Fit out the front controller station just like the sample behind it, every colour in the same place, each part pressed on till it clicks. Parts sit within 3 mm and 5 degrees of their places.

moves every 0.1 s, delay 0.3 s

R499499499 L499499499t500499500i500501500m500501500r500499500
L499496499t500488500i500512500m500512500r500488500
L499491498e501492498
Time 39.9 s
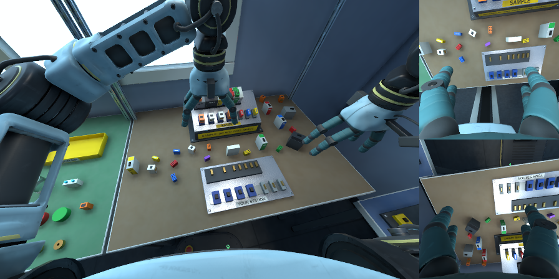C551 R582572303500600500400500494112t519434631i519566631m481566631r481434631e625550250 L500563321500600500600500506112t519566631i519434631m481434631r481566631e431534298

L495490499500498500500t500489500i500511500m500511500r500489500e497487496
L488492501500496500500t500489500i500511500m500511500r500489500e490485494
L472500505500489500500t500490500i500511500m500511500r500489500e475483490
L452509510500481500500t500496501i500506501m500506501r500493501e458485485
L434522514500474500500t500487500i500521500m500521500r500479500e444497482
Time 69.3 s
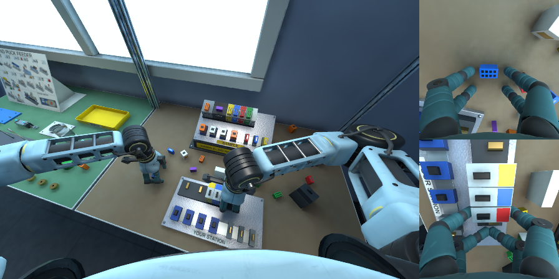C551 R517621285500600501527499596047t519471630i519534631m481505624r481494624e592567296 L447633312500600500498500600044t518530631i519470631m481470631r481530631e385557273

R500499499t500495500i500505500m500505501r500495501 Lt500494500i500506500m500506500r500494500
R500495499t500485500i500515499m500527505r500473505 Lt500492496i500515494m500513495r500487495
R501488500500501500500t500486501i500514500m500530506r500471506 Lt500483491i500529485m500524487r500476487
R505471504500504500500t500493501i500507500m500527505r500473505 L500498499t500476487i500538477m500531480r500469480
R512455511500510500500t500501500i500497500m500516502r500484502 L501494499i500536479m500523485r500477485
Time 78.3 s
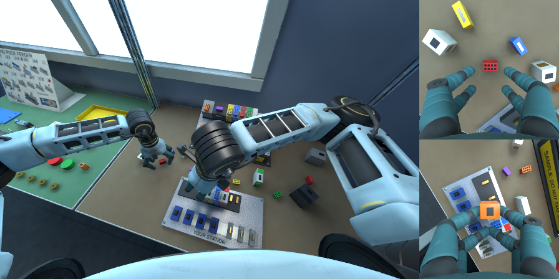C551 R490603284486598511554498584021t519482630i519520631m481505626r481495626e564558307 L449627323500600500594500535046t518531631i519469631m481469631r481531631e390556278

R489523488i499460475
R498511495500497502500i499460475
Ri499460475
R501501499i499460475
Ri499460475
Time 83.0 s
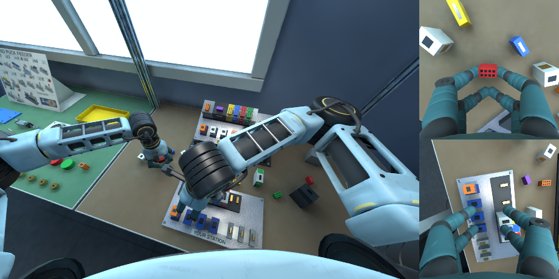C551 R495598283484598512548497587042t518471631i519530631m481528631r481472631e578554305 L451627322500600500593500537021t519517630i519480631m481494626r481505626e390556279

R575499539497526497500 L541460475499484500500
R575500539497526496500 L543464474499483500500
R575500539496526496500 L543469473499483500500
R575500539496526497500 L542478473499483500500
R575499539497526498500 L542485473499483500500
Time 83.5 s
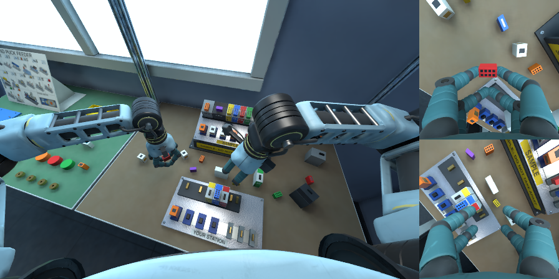C551 R527593300491599513577498563042t518471631i519530631m481529631r481472631e609553285 L465609314500600501584499554021t519517630i519480631m481494626r481504626e396549284

R575499539497526498500 L542493473499483500500t499475488
R575499540497526498500 L542497474500483499500e535493518
R575500540496525498500 L542499474500484499500
R575500539496525499500e505499489 L542500474500484499500
R575501539497525499500e502497496 L541499474499484499500
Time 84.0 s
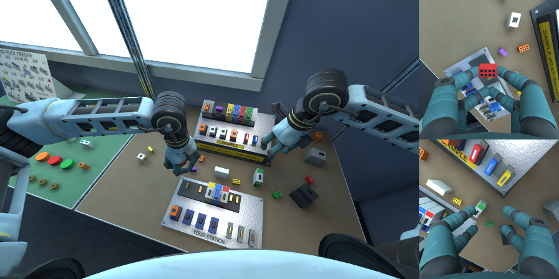C551 R560593317498600508595500530042t518471631i519530631m481529631r481472631e621552266 L483601302500600500567500574021t519517630i519480631m481494626r481504626e409545293

R575504539498526499500 L541500473499483499500
R575516539498526499500 L540501473500483499500
R574529539498526499500 L539503474500484499500
R575543539499526499500 L535508478500486499500
R573552538500525499500 L529514482500488499500
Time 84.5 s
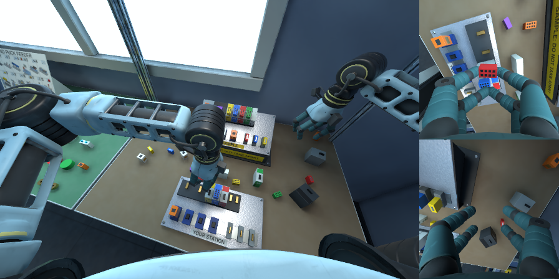C551 R592593335499600502600501492042t518471631i519530631m481529631r481472631e621552264 L502601291500600500546500589021t518517630i519480631m481494626r481504626e428543299

R568555534500523498500 L520518487500492499500
R558552529501520498500 L511518491500495499500
R540539519501514497500 L504513495
R522525509502508497500 L500508497t500475489i501540475
R509512502
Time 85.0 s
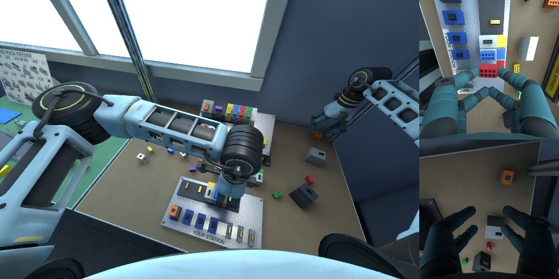C551 R623613351498600499590501457042t518471631i519530631m481529631r481472631e613558277 L515606283500600500529500596021t518517630i519480631m481494626r481504626e441545300

hold
hold
hold
L499500500
hold
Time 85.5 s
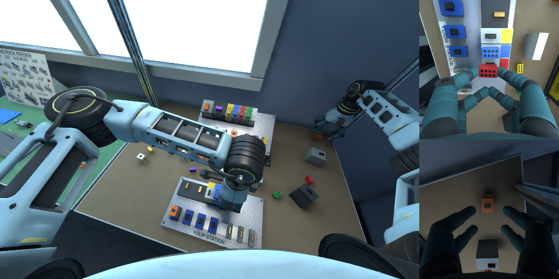C551 R632622355500600500586500448042t518471631i519530631m481529631r481472631e610560281 L516609282501600500528500596021t518517630i519480631m481494626r481504626e441546300

R499499499
L498500499
hold
L497500499
hold
hold
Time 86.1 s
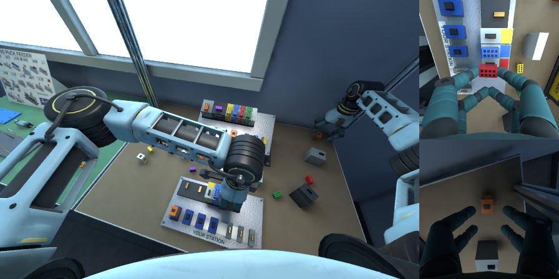C551 R632622355500600500586500448042t518471631i519530631m481529631r481472631e610560281 L515609282501600500528500596021t518517630i519480631m481494626r481504626e441546300

hold
R497500499t500501500i500499500 L501502501499499502500
R496502499500501500500m500499500 L502504503497499503500
R496508499 L501507502
R498513499i500499500 L500510501
R498516499 L499511500
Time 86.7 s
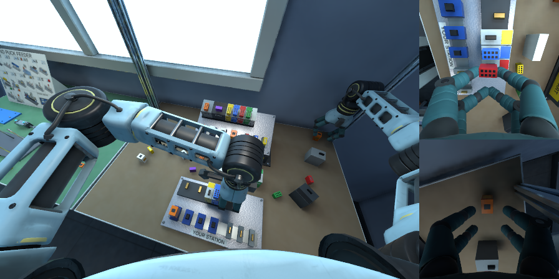C551 R631622355500600500585500448042t518471631i519529631m481529631r481472631e610560281 L515610282499600499528501596021t518517630i519480631m481494626r481504626e442546300

R498516498 L499511499
R499513498 L499509499
R499508499 L499508499i501541474
L499508499
L499507499
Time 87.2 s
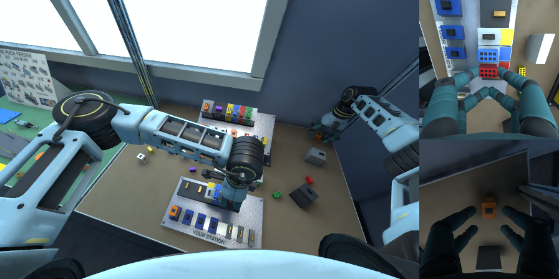C551 R631629355500600500585500447040t518472631i519529631m481528631r481472631e609562282 L516614283498600497527503596021t518517630i519480631m481494626r481504626e443548300

L499502500t500473487i500539478
L499498500
L499497499
L499498499
hold
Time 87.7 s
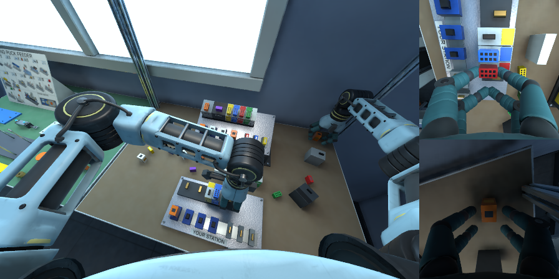C551 R631630355500600500585500447040t518472631i519528631m481528631r481472631e609563283 L516614283497600498527503596021t518517630i519480631m481494626r481504626e443548300

hold
hold
hold
R498498497
hold
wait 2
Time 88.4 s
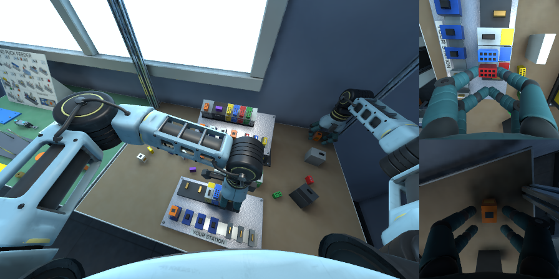C551 R631630355500600500585500447040t518472631i519528631m481528631r481472631e609563282 L516614283498600497527503596021t518517630i519479631m481494626r481504626e443548300

hold
Rt500511500i500489500m500490500r500510500 Lt500485494i500524490m500513493r500487493
R499500499t500512500i500488500m500489500r500511500 L499500499t500499499i500502499m500501499r500499499
Rt500512500i500488500m500489500r500511500 Lt500502500i500498500m500498500r500502500
Rt500506500i500492500m500489500r500511500 Lt500504500i500496500m500496500r500504500
Rt500501500i500499500m500496500r500504500 L499497499t500509500i500492500m500488502r500513502
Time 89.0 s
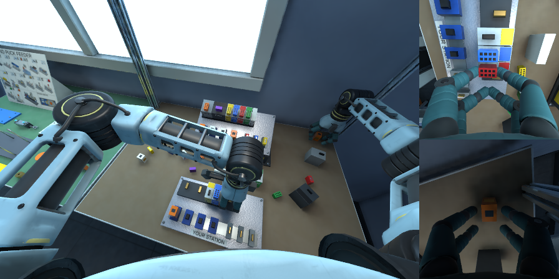C551 R631630355500600500585500447026t518480631i519522631m481522631r481478631e609563282 L516614283498600497527503596023t518517630i519479631m481494626r481505626e443548300

R499498499i500500499m500496500r500504500 L498493499t500515500i500487499m500482503r500519503
R499494499t500507498i500490497m500494498r500505498 L495483501500502500500t500510501i500493500m500482504r500519504
R497487498500498500500t500517493i500475489m500480490r500520490 L489474504500504500500i500497500m500486503r500514503
R489470493500492500500t500525488i500463480m500469481r500531481 L476470509500509500500i500501500m500491502r500509502
R477453487500483500500t500526486i500461476m500471480r500530480 L463473514500515500500
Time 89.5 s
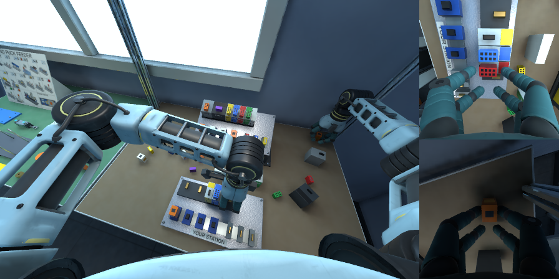C551 R631630355500600500585500447019t518483632i519519631m481513631r481487631e609563282 L515611283498600497528503596047t518531631i519468631m481478629r481522629e442547300

R459440479500469500500t500526486r500526482 L452481519500520500500
R442434471500457501500 L446489522500522500500r500502500
R432434465499448501500r500525483 L443496523500523500500m500499500
R428439462499445501500 L442499524501524501500
R427453461498443501500 L442500524501524501500
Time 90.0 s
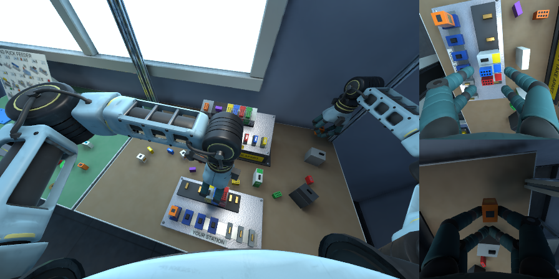C551 R619611350501600501597500477015t518486630i519517631m481505627r481495627e617556272 L500601290498600498548503588047t518532631i519468631m481470631r481530631e425543298

R426469462498443501500 L442500524501524501500
R426484462498443501500e500495501 L442500524500524500500
R426493462498443501500e498498506 L441500523500524500500
R426498462499443501500e494498513 L441500524500524500500
R425499462499443501500 L441501524501524500500
